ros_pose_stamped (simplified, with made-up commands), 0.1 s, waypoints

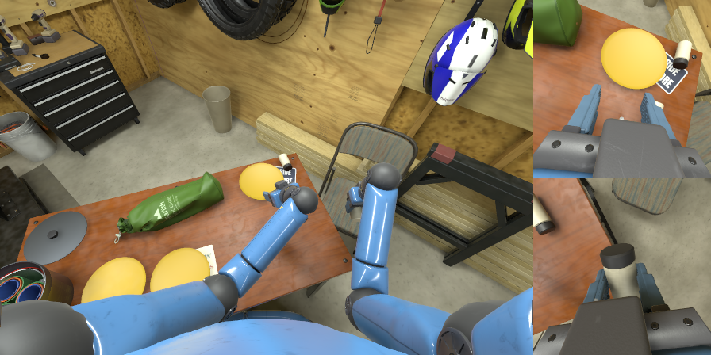R 478 -305 183, 14 -3 -99, 5 -100 4, 41. L 551 -28 172, 59 34 -73, 49 -87 0, 58. Base. Head 0 54. Camera 103 -2 875, 59 0 -81, 0 -100 0
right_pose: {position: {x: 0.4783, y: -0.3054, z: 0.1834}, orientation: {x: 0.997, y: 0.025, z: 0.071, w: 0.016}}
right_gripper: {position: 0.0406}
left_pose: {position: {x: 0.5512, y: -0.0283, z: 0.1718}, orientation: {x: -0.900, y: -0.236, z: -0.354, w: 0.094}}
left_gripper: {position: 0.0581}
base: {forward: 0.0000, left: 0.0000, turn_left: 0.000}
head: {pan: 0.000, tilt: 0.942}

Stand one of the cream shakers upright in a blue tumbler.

right_pose: {position: {x: 0.4787, y: -0.3045, z: 0.1837}, orientation: {x: 0.997, y: 0.020, z: 0.068, w: 0.018}}
right_gripper: {position: 0.0309}
left_pose: {position: {x: 0.5515, y: -0.0268, z: 0.1710}, orientation: {x: -0.900, y: -0.236, z: -0.354, w: 0.094}}
base: {forward: -0.0087, left: -0.0009, turn_left: -0.171}
head: {pan: 0.007, tilt: 0.945}
